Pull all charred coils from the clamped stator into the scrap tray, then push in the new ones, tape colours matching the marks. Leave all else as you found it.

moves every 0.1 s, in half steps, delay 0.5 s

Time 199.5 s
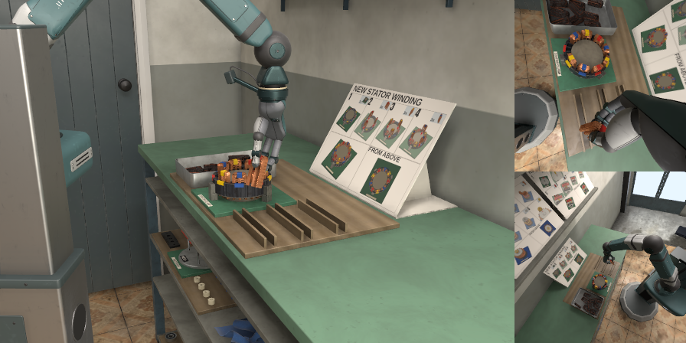C517 R496575509472580447538560571007t515536623i524558625m506559625e436462497

R461500553500428500500
R462500555500426500500
R461500553498426501500t501508498
R463500552498426501500
R464500552500426500500
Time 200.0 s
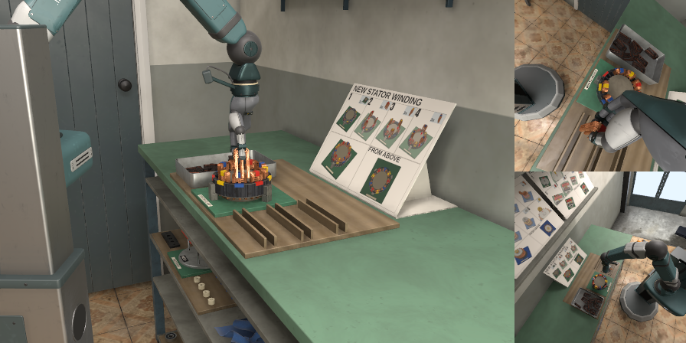C517 R486576524513580441483560578007t515536623i524558625m506559625e428458504

R464500550500426500500
R464500550500426500500
R465500549500428500500
R471500542500438500500
R479502532500450500500
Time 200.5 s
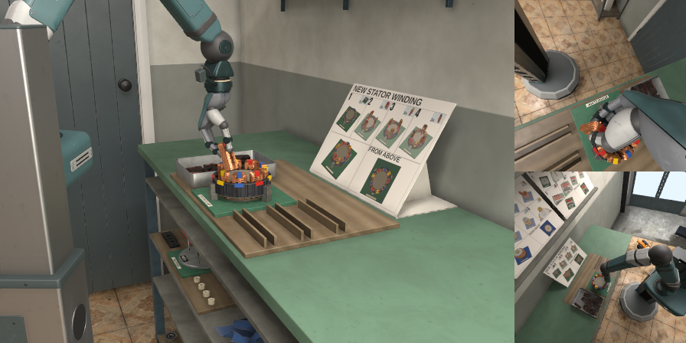C517 R477576540548580464437560548007t515536624i524558625m506559625e420456510

R488514521500466500500
R492524512500482500500
R495520504
R498506501500498500500
R500500500
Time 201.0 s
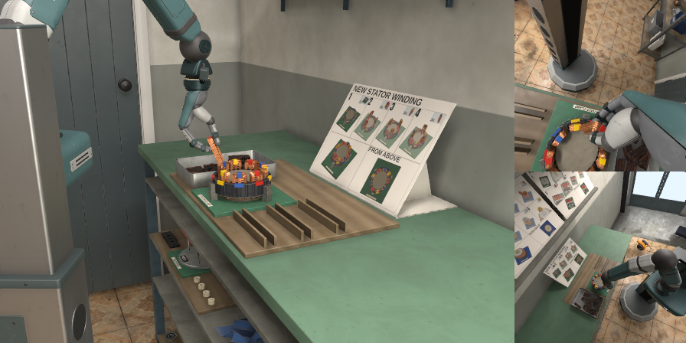C517 R468576553560580499420560501007t515536624i524558625m506559625e414454513

hold
hold
R500512500
R500524500500502500500
R498528501
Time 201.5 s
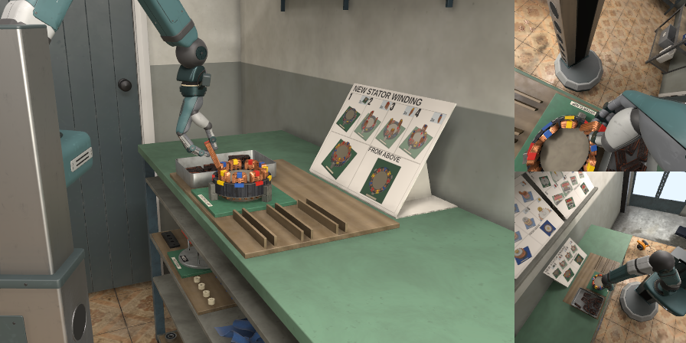C517 R466579556560580507421560491007t515536624i524558625m506559625e415456516

R499524503
R500522500i499494498
R502520499
R502518499
R502516499
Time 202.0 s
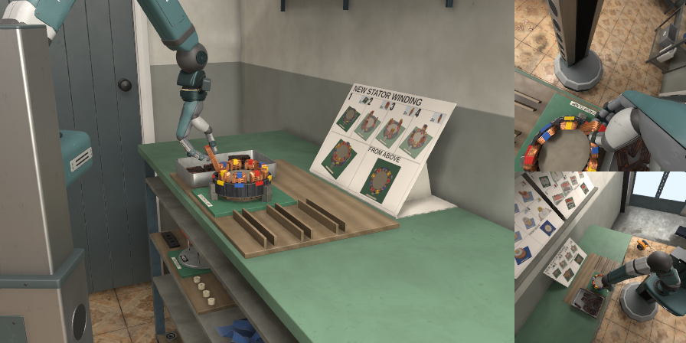C517 R466583556560580507421560492007t515536624i524558625m506559625e416457517

R503510501
hold
R507504501t502509497i499497499m500498499
R509506500
R511506499
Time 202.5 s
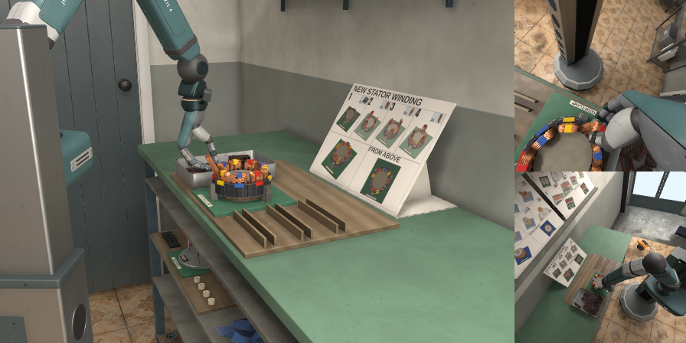C517 R467589556560580507421560492007t515536624i524558625m506558625e419459520

R513506500t501507498i500498499m500498500
R512504501t500502500i500499500m500499500
R512502501500502500500t500499500i500501500m500500499
R512500501t500497500i500502500m500501499
R509500500t500496500i500504500m500503499
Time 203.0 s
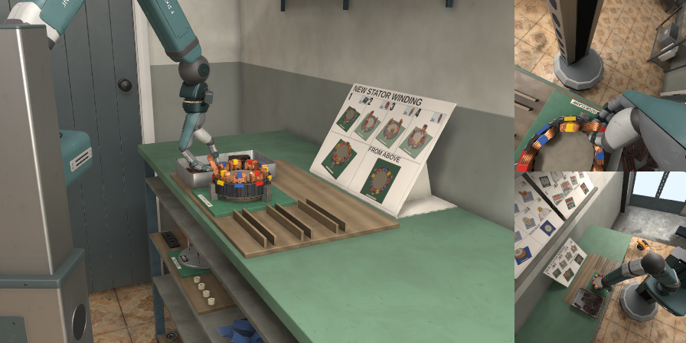C517 R468589556560580507421560491007t515535624i523556624m506558624e420460521

R504502498t500494500i500507500m500505500
R497502499t500494500i500508501m500506501
Rt500497500i500505501m500503501
Ri500501500
Ri500499500
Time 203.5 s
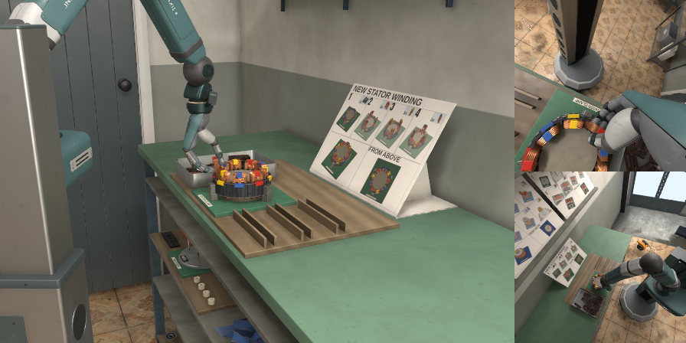C517 R470590556560580506420560492014t515532624i524560625m507562625e422461521

hold
R498500501
R488498499
R479498498
R482504499
R491514500
R497516499
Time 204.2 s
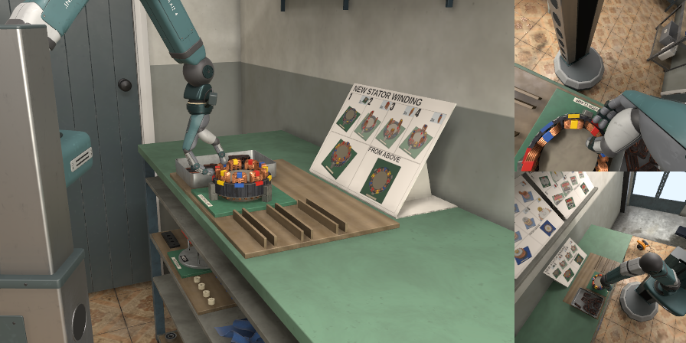C517 R470590556560580506420560492025t515526624i524567625m507567625e422461521

R500512500
R500508500
Rt500503500
hold
Rt501505500
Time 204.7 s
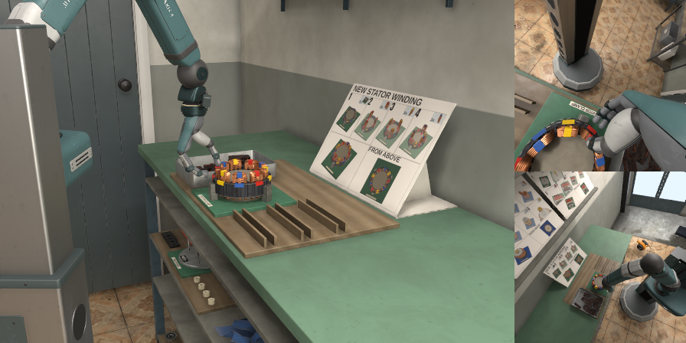C517 R466592556560580506420560492026t515526624i524567625m507567625e421461521

R504502500t501503499i500503500m500503500
R504482500
R499456498t500498499i500506500m500506500
R486428493t500483500i500516500m500516500
R468414488t500471501i500527500m500527500
R452416482t500469500i500528500m500531500
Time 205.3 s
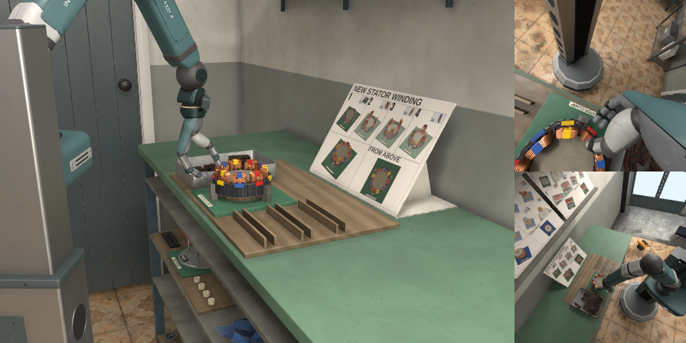C517 R466592556560580506421560492028t515524625i524567625m507567625e421461522

R445428477t500479499i500518499
R453446480t500489498i500509498
R467464486
R485482496
hold
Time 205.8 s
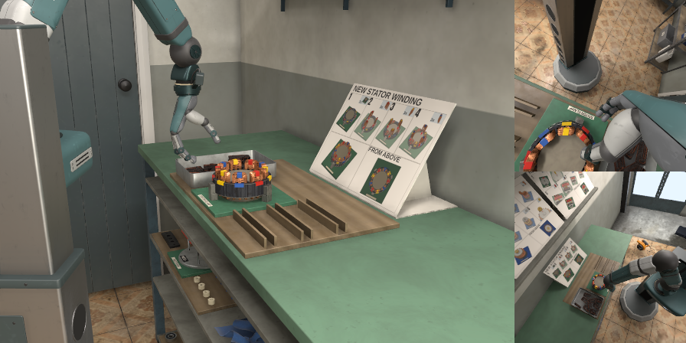C517 R462576554560580506421560492072t515504625i524591626m507591626e413454514

hold
hold
hold
hold
hold
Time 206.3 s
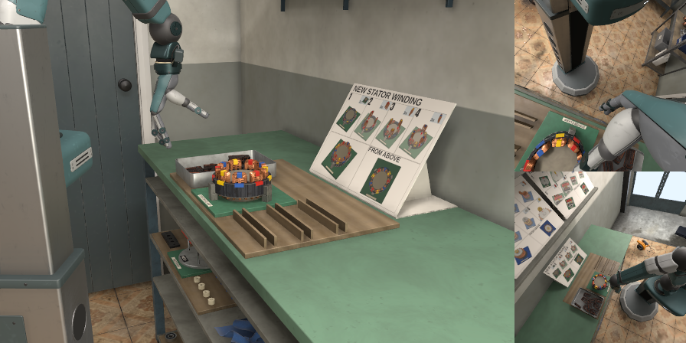C517 R453566550560580506421560492096t515488623i524603625m507606625e400447503

hold
R499500498
hold
R500500500
hold
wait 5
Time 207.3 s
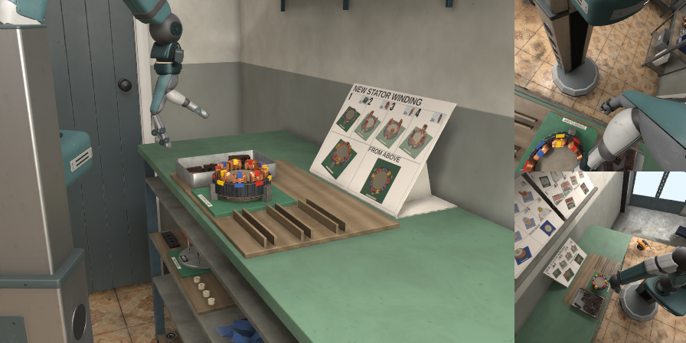C517 R453566550560580506421560492096t515488623i524603625m507606625e401447503

hold
hold
hold
hold
hold
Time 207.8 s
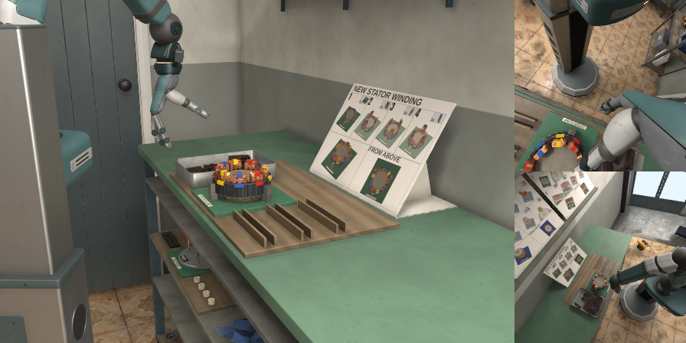C517 R453566550560580506421560492096t515488623i524603625m507606625e401447503

done
